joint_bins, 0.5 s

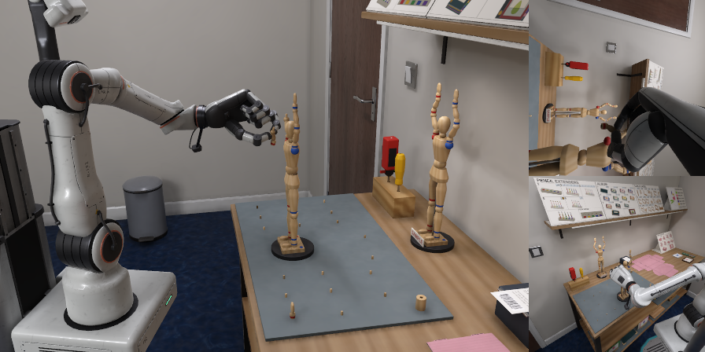R joints -77 -7 125 -125 88 37, 432 366 326, 84 -43 -33, 54 71 45, 0, tips 25 53 155, 26 78 157, 10 63 92, -14 60 82, -31 58 74. Torso joints 383. Camera 626 -925 697, -16 92 -35, 99 16 -3

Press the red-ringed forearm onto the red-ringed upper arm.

150 89 144 87 83 142 0 128 128 128 128 128 128 128 128 128 128 128 128 128 128 128 128
